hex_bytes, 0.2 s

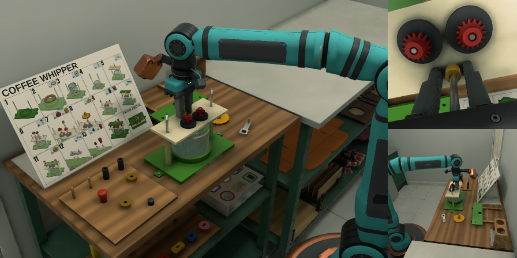R -29 701 1088, 0 100 0, -68 0 -74, 28. Base. Camera 847, 0 58 82, 100 0 0

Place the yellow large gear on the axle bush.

8018007B6800800800BF7800800800
